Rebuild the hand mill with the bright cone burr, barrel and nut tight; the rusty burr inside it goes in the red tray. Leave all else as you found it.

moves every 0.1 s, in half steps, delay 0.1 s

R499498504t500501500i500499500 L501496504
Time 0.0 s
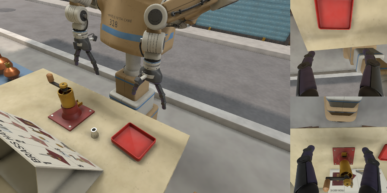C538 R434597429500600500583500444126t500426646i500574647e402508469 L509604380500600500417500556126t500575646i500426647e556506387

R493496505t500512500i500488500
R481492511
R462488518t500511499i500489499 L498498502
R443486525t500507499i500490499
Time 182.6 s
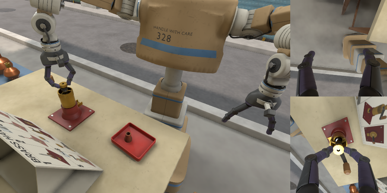C538 R421597391500600500420500439024t500479646i500520646e419513443 L598604349500600500406500534126t500575646i500426647e642506367

R501498503499430502500t500496500i500504500
R501498503499398502500
R501498503500382500500i500502500e510484494
R502496501500380500500i500502500
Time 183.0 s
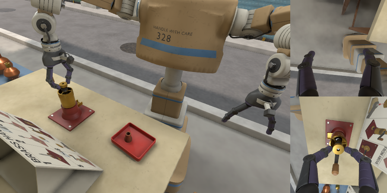C538 R421597391500600500465500406032t500475646i500523646e420513443 L597604349500600500406500534126t500575646i500426647e642506367

R501496503500380500500
R503498504500380500500
R501498503500378500500i500501500
R501496503500378500500
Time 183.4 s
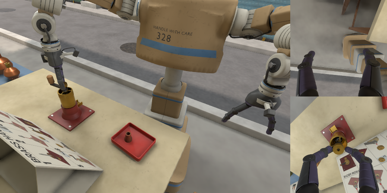C538 R421597391500600500549500413034t500474646i500525646e421510443 L597604349500600500406500534126t500575646i500426647e642506367

R501496503500378500500e503502495
R501496503499378502500
R501498503499382502500e500506496
R501498503500380500500
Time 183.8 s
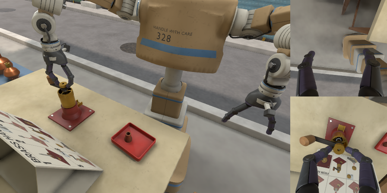C538 R421597391500600500598500482034t500474646i500525646e421509443 L597604349500600500406500534126t500575646i500426647e642506367

R501498503500382500500e502504492
R502498501500380500500
R501498503500380500500e501506494
R501496503500378500500
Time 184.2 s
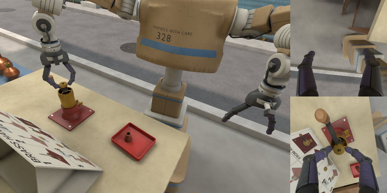C538 R421597391500600500578500563034t500474646i500525646e421509443 L597604349500600500406500534126t500575646i500426647e642506367

R501498503499380502500
R504496502499380502500e503500495
R503496504500378500500
R501498503500378500500e500506496
